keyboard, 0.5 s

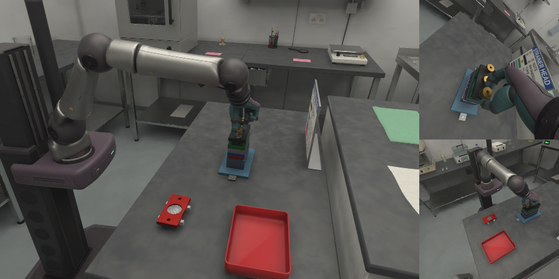R 96 422 819, 0 100 0, 43 0 90, 35, tips 15 22 125, 24 72 126, 6 72 125, -10 40 64, -22 40 57. Base. Camera 573, 1 49 87, 100 -1 0

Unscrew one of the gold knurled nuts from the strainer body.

> a1 e49 index -1 1 0 ring 0 0 1 little 1 0 2
